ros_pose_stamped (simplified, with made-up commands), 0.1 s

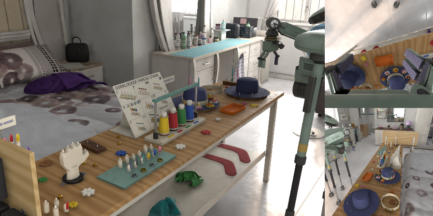R 532 -79 326, 0 0 -100, 0 100 0, 120. Base. Camera -795 1686 786, 76 -57 -32, -60 -80 0
pose: {position: {x: 0.5321, y: -0.0788, z: 0.3261}, orientation: {x: 0.000, y: 1.000, z: 0.001, w: 0.000}}
gripper: {position: 0.1200}
base: {forward: 0.0000, left: 0.0000, turn_left: 0.000}

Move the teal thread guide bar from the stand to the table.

pose: {position: {x: 0.5321, y: -0.0778, z: 0.3262}, orientation: {x: 0.000, y: 1.000, z: 0.000, w: 0.000}}
base: {forward: 0.0021, left: 0.0191, turn_left: 0.000}
